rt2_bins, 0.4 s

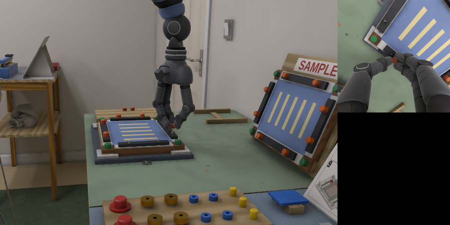R 768 -109 78, 0 0 -100, -75 66 0, 3, tips 0 -14 177, 15 12 178, -15 10 178. Base. Camera 721 -1117 339, 3 97 -23, 100 -2 3

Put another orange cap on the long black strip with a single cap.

0 127 119 128 128 128 128 255 128 128 128 128 128 128 128 128 128 128 128 128
